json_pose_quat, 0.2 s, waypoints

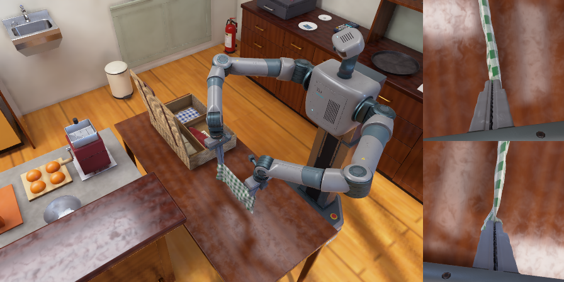R 648 -181 163, -1 20 -98, 100 0 -1, 2. L 651 72 173, -1 -21 -98, -100 0 0, 1. Base. Camera 1287 671 1403, -39 -58 -71, -82 57 -1
{"right": {"position": [0.648, -0.181, 0.163], "rotation": [0.074, -0.704, -0.703, -0.070], "gripper": 0.002}, "left": {"position": [0.651, 0.072, 0.173], "rotation": [0.075, 0.702, -0.705, 0.071], "gripper": 0.001}, "base": [0.000, 0.000, 0.000]}

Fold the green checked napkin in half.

{"right": {"position": [0.648, -0.180, 0.163], "gripper": 0.001}, "left": {"gripper": 0.000}}
